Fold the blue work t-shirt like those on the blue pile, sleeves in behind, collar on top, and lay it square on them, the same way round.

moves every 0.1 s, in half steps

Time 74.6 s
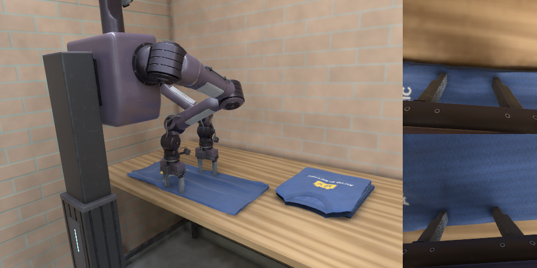C513 R465627528500600500575500434079e525523501 L503626571500600500575500434079e445511579

hold
hold
R498504499
R498506499500500500490 L497508497500500500490
L497508497500500500490
L497508497500500500490
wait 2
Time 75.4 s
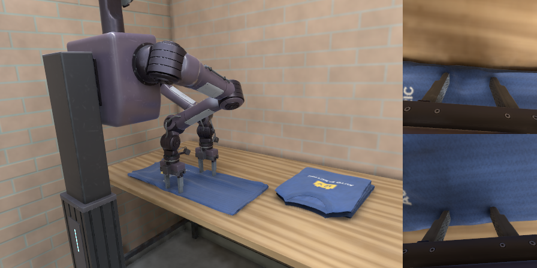C513 R465627529500600501575500434069e525523501 L503627571501600500575500434069e445511579

hold
R500506497499500502490 L496508499499500502490
R500506497499500502490 L497508500499500502490
hold
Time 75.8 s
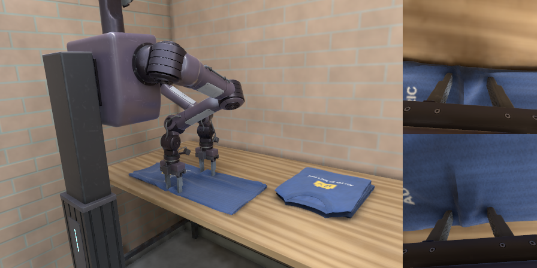C513 R465627528500600500575501434060e525523501 L503627571500600500575500434060e445511579

hold
R500506497500500500490 L496508499502500501492
R500506497500500500490
R500506497500500500492 L496508499500500500490
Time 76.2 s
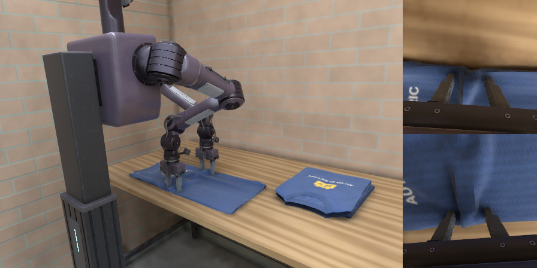C513 R465627528500600501575501434050e525523501 L503627570500600500575500434046e446511579

hold
hold
hold
R498506499500500500504
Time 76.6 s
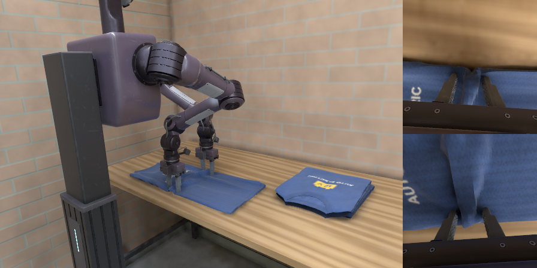C513 R465627528500600501575501434043e525523501 L503627570501600500575500434043e445511579

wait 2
R500506497499500502490 L494508500502500501490
R500506497499500502490 L494508500502500501490
R501506498500500500490 L494508500500500500490
hold
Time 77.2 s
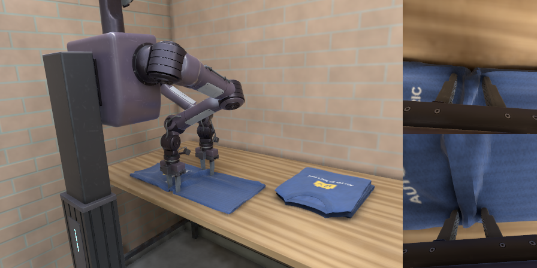C513 R465627528500600501575501434033e525523501 L503627570501600500575500434043e445511579

hold
hold
R500506497499500502491 L497508500500500503490
R500506497497500500490 L497508500499500502490
